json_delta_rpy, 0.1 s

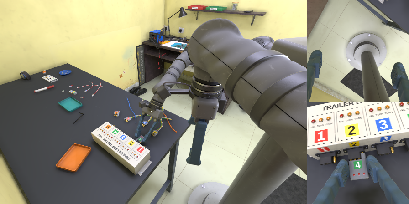R 536 -251 42, 52 41 -75, 61 -79 0, 32. L 416 -1 292, 0 0 -100, -43 -90 0, 124. Camera 589 241 629, -18 -78 -60, -97 23 -1

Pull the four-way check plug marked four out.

{"right": {"position": {"x": -1.5, "y": 1.3, "z": -0.5}, "rotation": {"roll": -0.2, "pitch": -0.1, "yaw": -4.9}, "grip": 0.00}, "left": {"position": {"x": 0.0, "y": 0.1, "z": 0.0}}}
